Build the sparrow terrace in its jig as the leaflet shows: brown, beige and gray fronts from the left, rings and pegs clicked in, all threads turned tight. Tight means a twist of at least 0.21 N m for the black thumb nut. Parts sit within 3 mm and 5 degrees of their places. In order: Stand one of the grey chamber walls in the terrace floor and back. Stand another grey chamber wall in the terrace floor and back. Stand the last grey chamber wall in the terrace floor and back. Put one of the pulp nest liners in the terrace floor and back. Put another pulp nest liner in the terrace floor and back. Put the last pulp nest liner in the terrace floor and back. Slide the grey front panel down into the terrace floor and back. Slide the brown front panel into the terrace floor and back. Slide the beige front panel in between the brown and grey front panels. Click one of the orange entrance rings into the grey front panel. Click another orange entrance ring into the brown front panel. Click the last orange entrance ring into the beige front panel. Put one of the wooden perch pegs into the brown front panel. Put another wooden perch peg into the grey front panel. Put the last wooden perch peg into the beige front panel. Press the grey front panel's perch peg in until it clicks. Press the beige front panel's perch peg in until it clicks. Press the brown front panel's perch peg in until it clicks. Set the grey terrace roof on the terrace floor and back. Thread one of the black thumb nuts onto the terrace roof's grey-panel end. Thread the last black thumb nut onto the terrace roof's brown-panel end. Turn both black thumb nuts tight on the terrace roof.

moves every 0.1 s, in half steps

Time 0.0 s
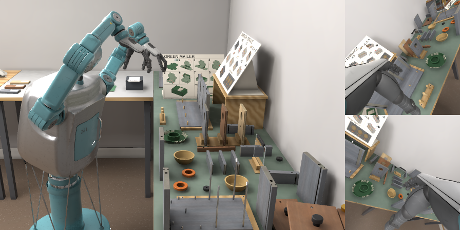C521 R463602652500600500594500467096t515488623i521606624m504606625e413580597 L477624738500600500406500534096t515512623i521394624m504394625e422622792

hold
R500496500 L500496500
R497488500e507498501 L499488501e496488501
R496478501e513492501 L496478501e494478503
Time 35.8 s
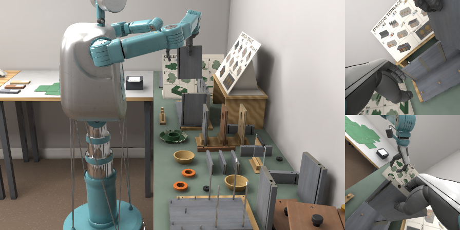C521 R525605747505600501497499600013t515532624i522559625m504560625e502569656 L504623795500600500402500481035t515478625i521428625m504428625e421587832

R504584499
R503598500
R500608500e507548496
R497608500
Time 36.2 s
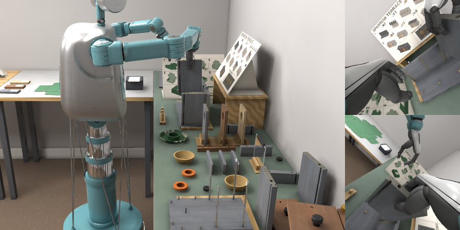C521 R525625747505600501497500600013t515532624i522559625m504560625e503579655 L504623795500600500402500481035t515478625i521428625m504428625e421587832

R499606499
R499602499t502517495
R500582500
R499558501
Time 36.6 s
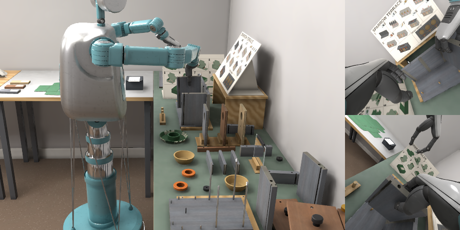C521 R525645746505600501497500600013t515532624i522560625m504560625e503591655 L504623795500600500402500481035t515478625i521428625m504428625e421587832

R499530501
R499508499
hold
hold
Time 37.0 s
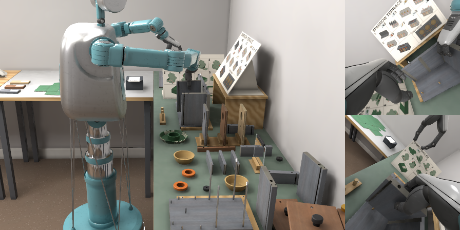C521 R525651746505600501497499600013t516532624i522560625m504560625e503593655 L504623795500600500402500481035t515478625i521428625m504428625e421587832

hold
hold
R504498501496498499500
R508500503496496499500
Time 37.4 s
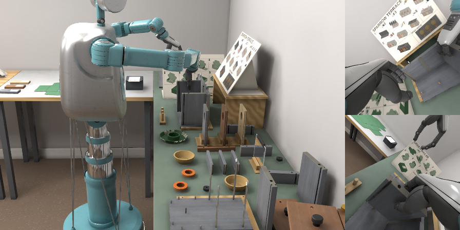C521 R525651746505600500497500600013t516532624i522560625m504560625e503593656 L504623795500600500402500481035t515478625i521428625m504428625e421587832

R511500503496498499500
R510500501
R508498500
R508498500
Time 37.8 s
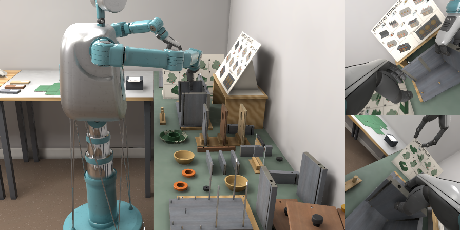C521 R528652747506600498496502600013t516532624i522560625m504560625e502594658 L504623795500600500402500481035t515478625i521428625m504428625e421587832

hold
hold
hold
R504498499500498503500
